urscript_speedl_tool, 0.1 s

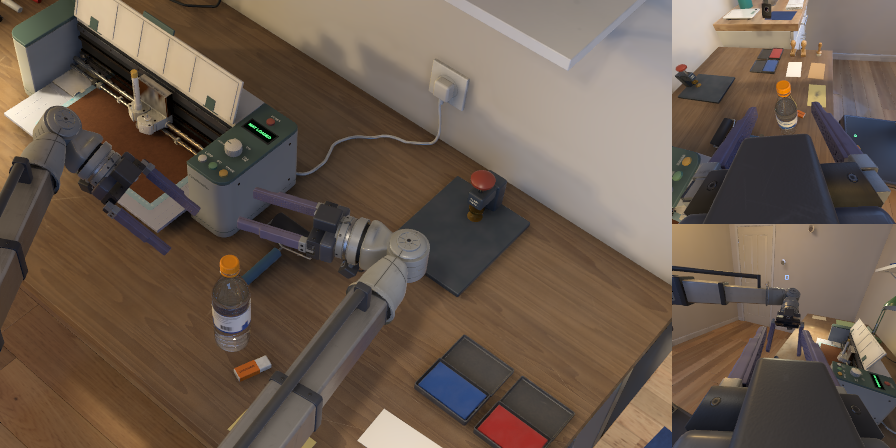R -60 1274 1067, -94 1 34, 34 0 94, 51. L -185 1390 1122, 78 49 -38, -44 0 -90, 80. Camera 1643, 4 77 63, 100 -5 0

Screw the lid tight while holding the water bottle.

speedl(in_tool([-0.112, -0.001, -0.010, 0.00, 0.00, 0.00]), a=5) # right
rq_move(94) # right
speedl(in_tool([-0.104, -0.001, 0.067, 0.00, -0.16, 0.00]), a=5) # left
rq_move(0) # left
